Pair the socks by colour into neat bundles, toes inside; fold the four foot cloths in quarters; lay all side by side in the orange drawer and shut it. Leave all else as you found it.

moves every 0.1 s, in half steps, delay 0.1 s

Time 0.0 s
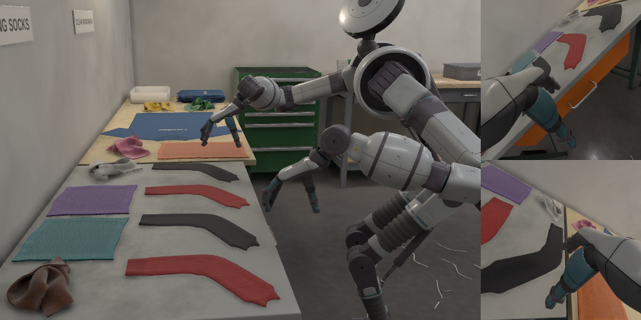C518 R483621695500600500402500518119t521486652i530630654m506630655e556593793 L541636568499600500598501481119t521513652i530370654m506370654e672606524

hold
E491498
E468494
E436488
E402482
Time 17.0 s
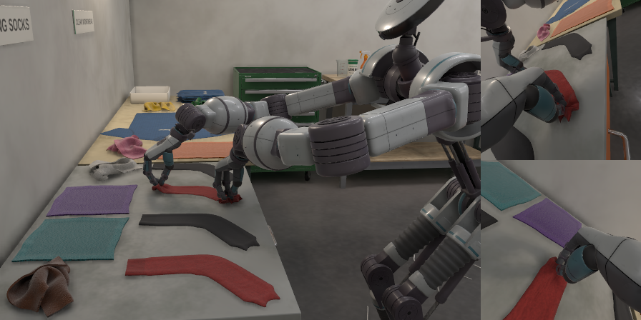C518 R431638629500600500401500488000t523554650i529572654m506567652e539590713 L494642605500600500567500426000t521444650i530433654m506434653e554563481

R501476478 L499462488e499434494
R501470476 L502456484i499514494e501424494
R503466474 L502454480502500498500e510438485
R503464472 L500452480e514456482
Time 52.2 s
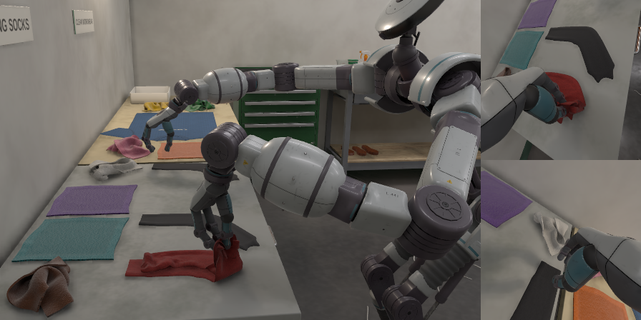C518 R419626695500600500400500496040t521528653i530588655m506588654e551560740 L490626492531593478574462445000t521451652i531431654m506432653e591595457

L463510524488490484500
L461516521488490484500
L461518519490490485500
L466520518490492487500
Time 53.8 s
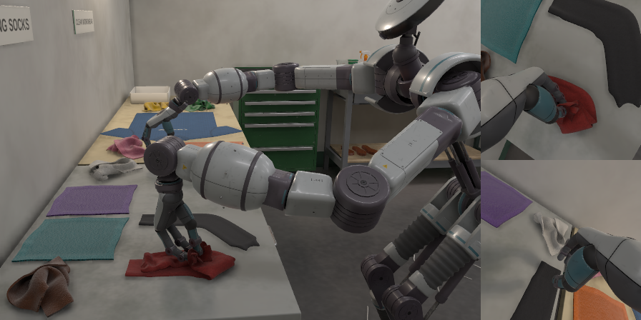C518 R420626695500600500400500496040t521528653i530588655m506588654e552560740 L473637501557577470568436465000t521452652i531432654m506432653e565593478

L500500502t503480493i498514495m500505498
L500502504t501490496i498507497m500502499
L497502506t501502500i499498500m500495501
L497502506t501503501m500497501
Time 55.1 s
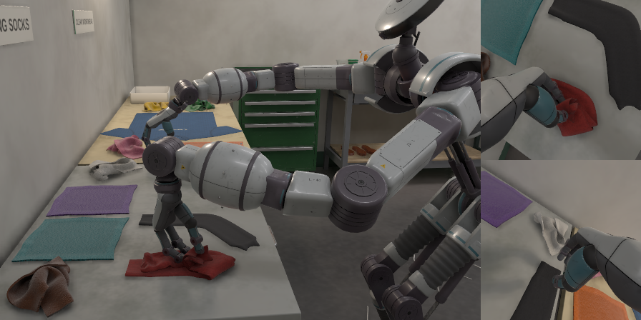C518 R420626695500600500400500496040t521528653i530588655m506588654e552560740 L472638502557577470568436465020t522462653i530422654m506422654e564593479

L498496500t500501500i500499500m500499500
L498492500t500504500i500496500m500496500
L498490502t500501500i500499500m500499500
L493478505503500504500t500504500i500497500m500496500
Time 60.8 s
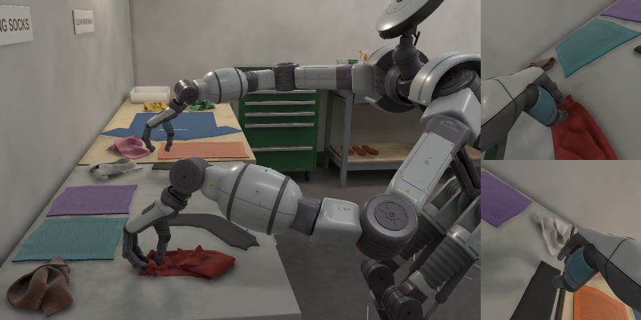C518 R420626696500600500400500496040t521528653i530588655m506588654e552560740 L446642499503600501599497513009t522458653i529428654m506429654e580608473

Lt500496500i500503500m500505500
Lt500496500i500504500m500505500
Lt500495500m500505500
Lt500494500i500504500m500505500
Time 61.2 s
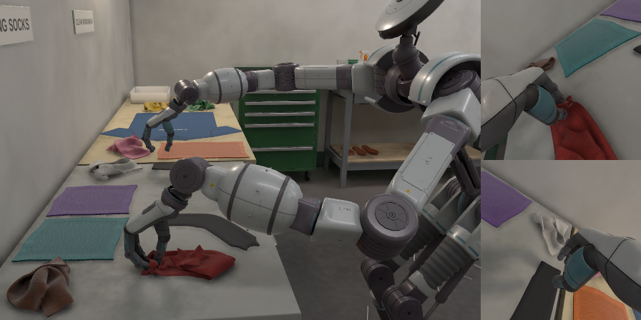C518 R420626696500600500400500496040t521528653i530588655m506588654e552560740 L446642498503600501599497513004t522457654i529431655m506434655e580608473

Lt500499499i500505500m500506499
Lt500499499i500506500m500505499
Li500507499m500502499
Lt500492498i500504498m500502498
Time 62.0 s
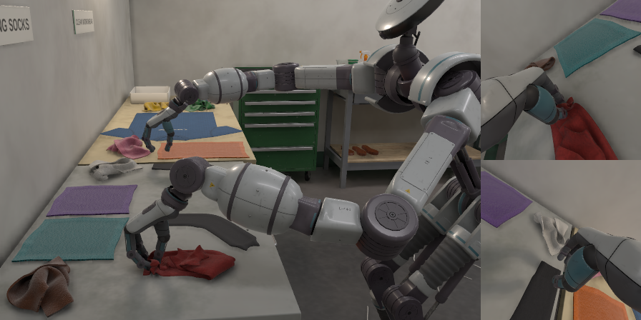C518 R420626696500600500400500496040t521528653i530588655m506588654e552560740 L446642498504600501599496513000t521456654i529435655m506438655e580608473

Lt503473490
hold
L502506502
Li500517493
L500506500m501509495
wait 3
L506488503499502506500
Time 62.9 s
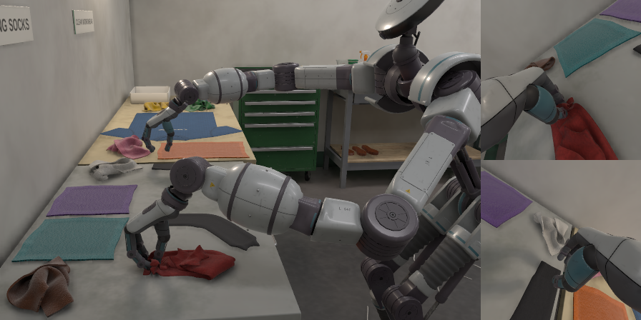C518 R420626695500600500400500496040t521528653i530588655m506588654e552560740 L447642498504600501599496513000t522456654i530435655m507438655e580608473

L512470503498504514500
L516462500498504516500
L518462498498504516500e534496470
L522464501498504516500t502473490
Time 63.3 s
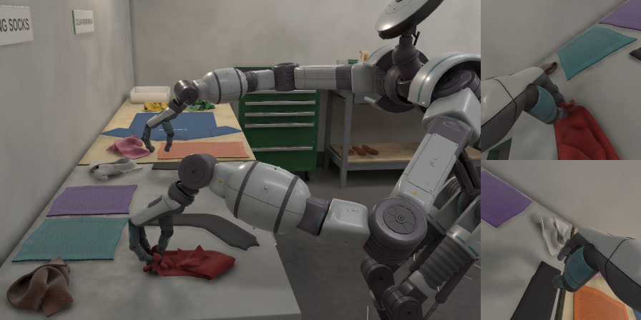C518 R419626695500600500400500496040t521528653i530588655m506588654e552560740 L449636499494600499599506510000t522456654i530435655m507438655e586608468

L526470501498504516500
L530474502500506516500
L534476500500506516500
L540478499500506516500
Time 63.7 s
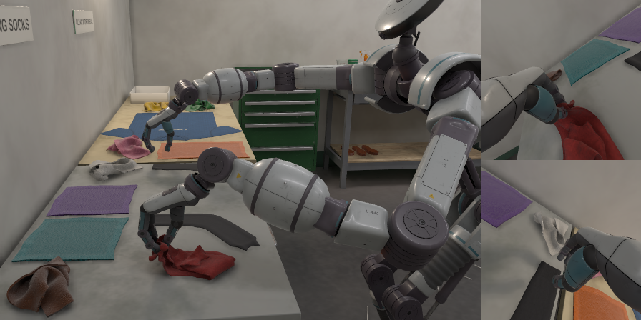C518 R419626695500600500400500496040t521528653i530588655m506588654e552560740 L454629499482598498598518506000t522455654i530435655m507438655e596608461

L542482499500506516500
L542490501500506516500
L542496501500506516500
L542502499500506516500
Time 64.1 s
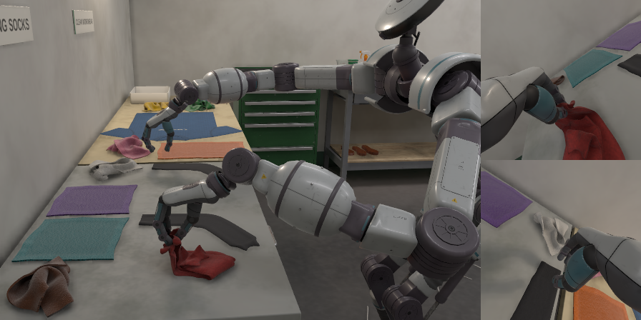C518 R420626695500600500400500496040t521528653i530588655m506588654e552560740 L463626499470595499595530502000t522455654i530435655m507438655e609609455

L544506499502506516500
L544512499502506516500
L544514499500506516500
L542514499500506516500
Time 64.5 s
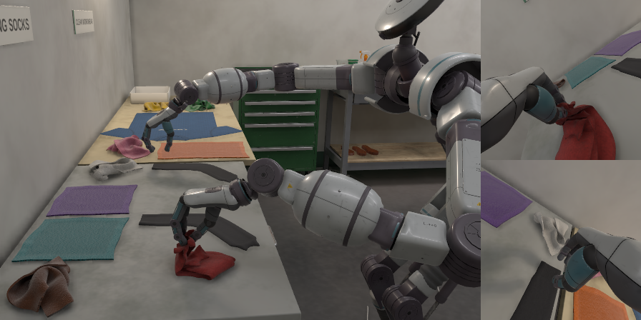C518 R420626695500600500400500496040t521528653i530588655m506588654e552560740 L472627499458591501591542498000t522455654i530434655m507438655e623610451

L540516499502506514500e562496483
L538520499502506514500e558498487
L536524498500504514500e555506495
L534528500501504512500e552514502
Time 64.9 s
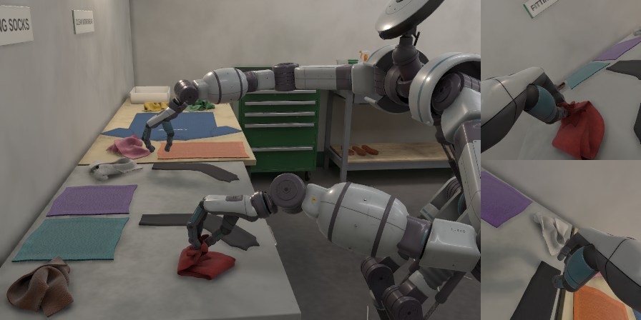C518 R420626695500600500400500496040t521528653i530588655m506588654e552560740 L480630499448585503585552494000t522455654i530434655m507438655e636610448

L530528500501504510500
L518522500501502506500
L506508499
hold
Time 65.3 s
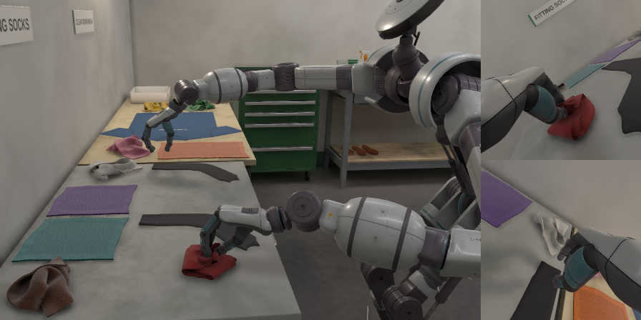C518 R420626695500600500400500496040t521528653i530588655m506588654e552560740 L485635499443582505582558493000t522455654i530434655m507438655e643613449

hold
hold
L502502500
L504504500t501479493i499513495m500506497
L504504500t500492497i500502498m499497499
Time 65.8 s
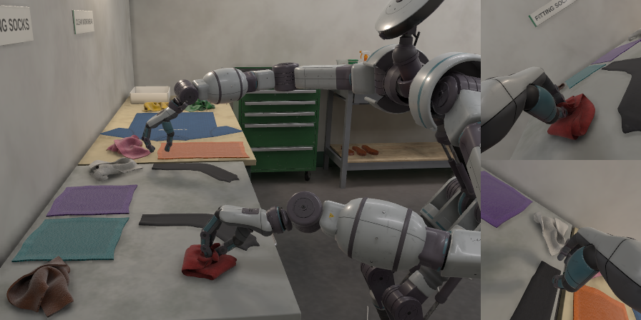C518 R420626695500600500400500496040t521528653i530588655m506588654e552560740 L485635499443582505582557493000t522455654i530434655m507438655e643613449

L504504498t499496499i500499499m499495499
L504502498t499501500i500495499m500491500
L504500500500500498500t499500500i500498499m500495500
L504498500499500494500t499503500i500495499m500493500
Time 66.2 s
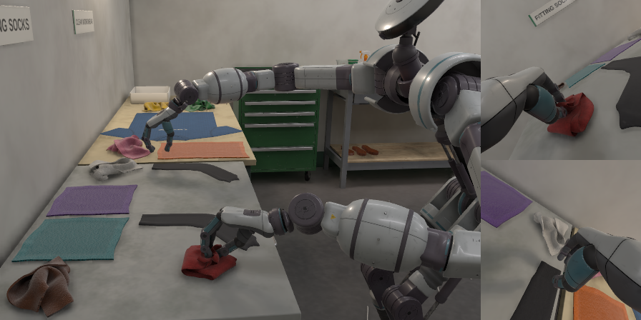C518 R420626695500600500400500496040t521528653i530588655m506588654e552560740 L486635499443582505582557493004t522454653i530430655m506430654e644613449

L504498498499500492500t500502500i500498500m500498500
L504498500499500492500t500505500i500496500m500496500
L504498500499500490500t500502500i500499501m500499500
L508498499499500488500t500505500i500496500m500496500
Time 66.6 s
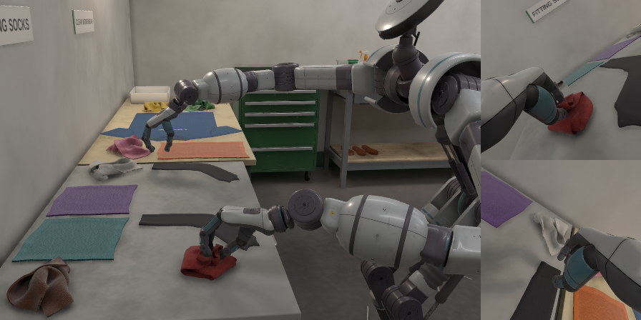C518 R420626695500600500400500496040t521528653i530588655m506588654e552560740 L487635499448585504585552493011t521458653i530426654m506426654e642608447

L516500498499500488500t500502500i500498500m500499500
L527500497499500490500t500505500i500495500m500496500
L533502496499500490500t500501500i500499500m500499500
L532500498499502488500t500504500i500496500m500496500
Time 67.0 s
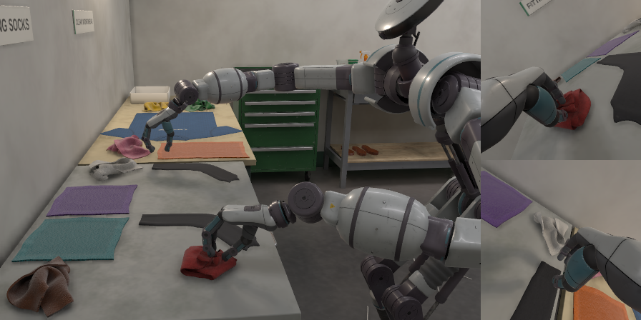C518 R419626695500600500400500496040t521528653i530588655m506588654e552560740 L492636499455589503589545493019t521462653i530422654m506423654e643602443

L529500497500502486500t500501500i500499500m500498500
L520496498500502484500t500505500i500495500m500495500
L514488500498504484500t500501500i500499500m500499500
L508472497498508482500t500504500i500496500m500496500
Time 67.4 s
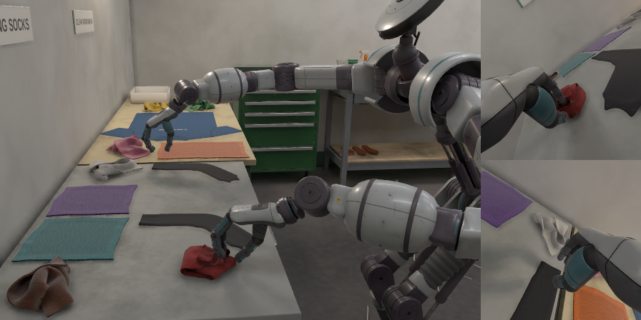C518 R420626695500600500400500496040t521528653i530588655m506588654e552560740 L498635498464593503593536491026t521465653i530419654m506419654e643594440

L506460499498512480500t501502500i500499500m500499500
L502446498497516477500t501505500i500495500m500495500
L500444500496518479500t500506500i500495500m500495500
L500462500498512486500
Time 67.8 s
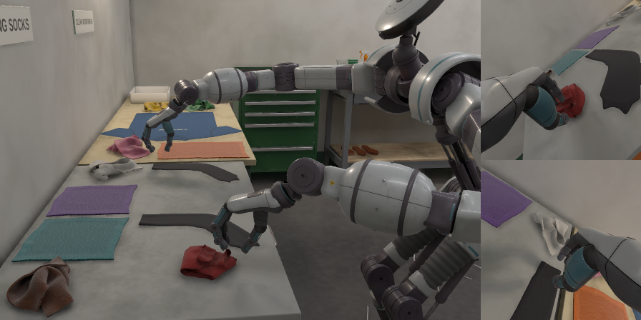C518 R420626695500600500400500496040t521528653i530588655m506588654e552560740 L500626498479598504596521481033t522469653i530415654m506415654e637586438

hold
Lt500501500
hold
Ri500499500 L499500508t500499500
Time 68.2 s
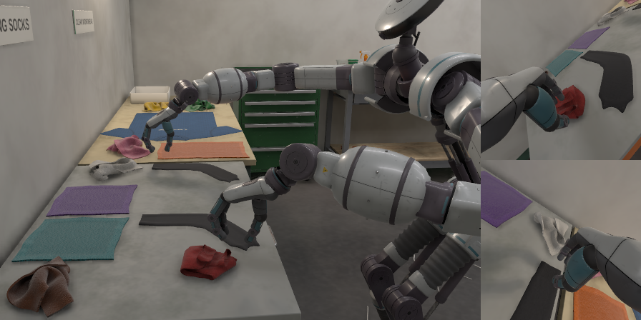C518 R420626695500600500400500496040t521528653i530588655m506588654e552560740 L500623498483599504596517478040t521472653i530412654m506412654e635586438

L499498544500508498500
Rt500501500 L496496582499514494500i500501500m500501500e449532518
L496496600497516492500t501496500i500502500
L496496602497518494500t500499500i500501500
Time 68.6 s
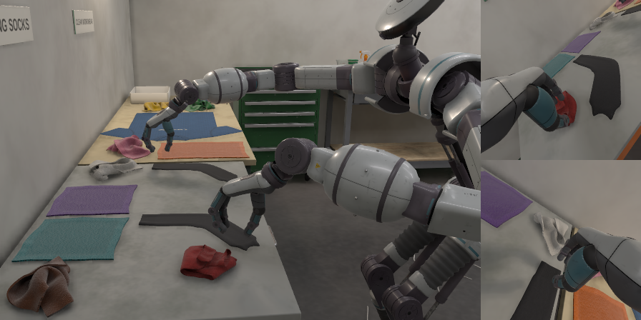C518 R420626695500600500400500496039t521528653i530587655m506588654e552560740 L500623512487599504594513470038t521471653i530413654m506413654e626592441

L496498602499518494500t500498500i500501500
Rm500499500 L494498602499516494500t500501500m500501500
Rt500503500i500497500 L494500602498516496500
Rt500501500i500499500 L494500602498516496500
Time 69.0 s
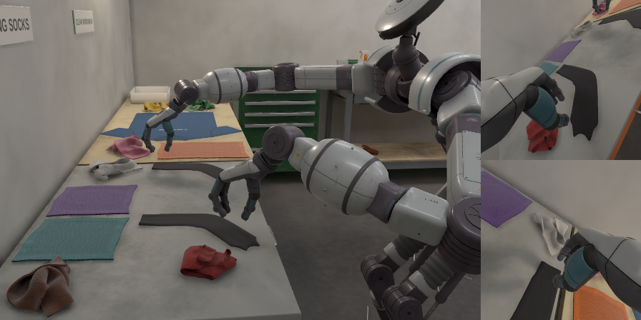C518 R420626695500600500400500496038t521529653i530587655m506587654e552560740 L499622534492600504590509458036t521470653i530414654m506414654e611601450

Rt500502500i500498500 L494500602498514496500
Rt500499500i500501500m500499500 L492502602498514496500t500499500i500501500m500501500
R498502500 L490502602498514496500t500496500i500502500e427522554
Rt500500501i500501500 L490502602498514496500t500499500i500501500
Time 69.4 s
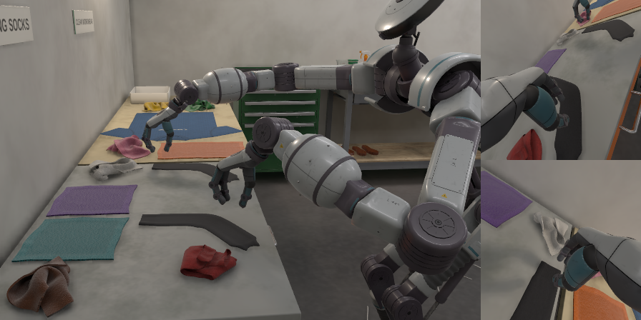C518 R419626695500600500400500496036t521530653i530586655m506586654e551560740 L497623556495600503586505449034t521469653i530415654m506414654e595608461

Rt500501500 L492504602498514498500
R500502500i500499500m500499500 L492506602498514498500
R500502500 L490504600498514498500
R498504502 L490506600498514498500
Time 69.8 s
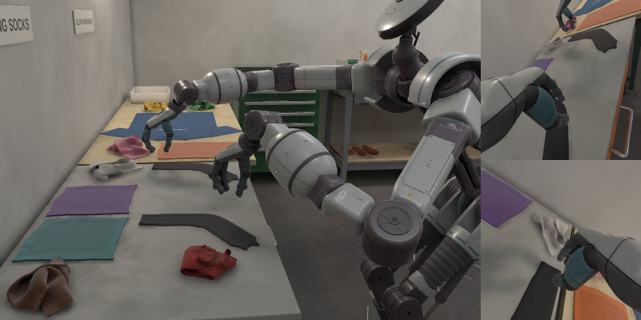C518 R419627695500600500400500496035t522531653i530586655m506586654e551561740 L495624578498600502580502440034t521469653i530415654m506415654e580612475

L492506602498512498500
R498504500 L492508602498512498500
R500504498 L492506602500512500500e447504570
R500504500t500501500i500499500 L492508600500512500500
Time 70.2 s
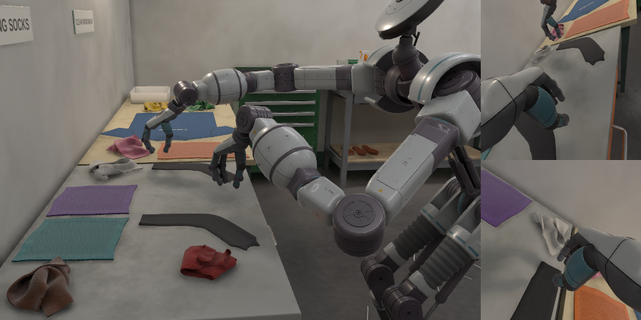C518 R419628695500600500400500496035t522531653i530585655m506585654e551561739 L493626600500600500574500433034t521469653i530415654m506415654e567614491

R498504500t500503500i500497500 L492508600500510500500
R498504500t500501500i500499500 L494508600500510500500
R498506500 L494510600500510500500
R498508500i500501500 L494510600500510502500
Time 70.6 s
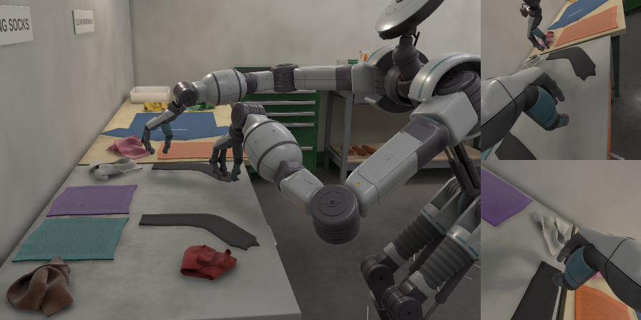C518 R418629695500600500400500496032t522532653i530584655m506585654e551561739 L492627621501600500569499427034t521469653i530415654m506415654e558614508

R498512500 L496514600502508502500
R498514500 L496518598502508500500e475500574
R498516500 L496522598500508500500
R498520500 L496520598500508502500
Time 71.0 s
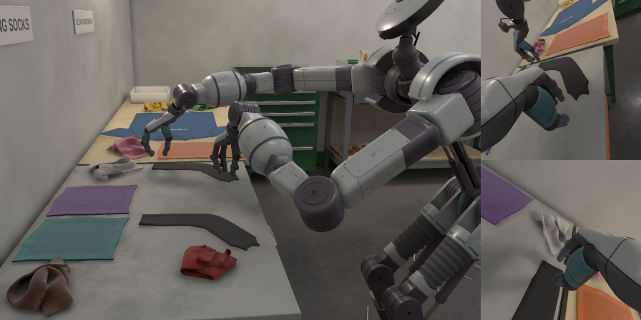C518 R418631695500600500400500496033t522532653i530584655m506585654e550563738 L491631643501600499564499423034t521469653i530415654m506415654e552614526

R498522500 L498524598502506502500
R496520500 L499522591502506502500
R498512498 L501514557
L500504518
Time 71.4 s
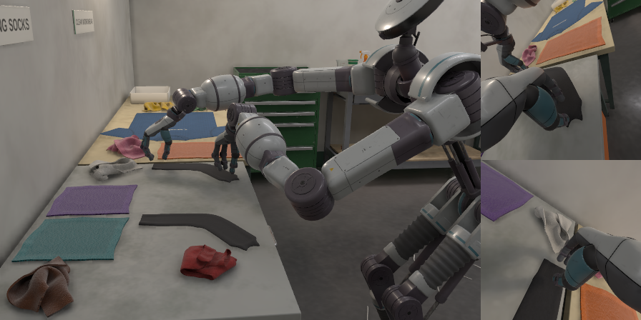C518 R417636695501600500400501496033t522532653i530584655m506585654e550564737 L490635661500600499560499420034t521469653i530415654m506415654e549615541

hold
hold
hold
hold
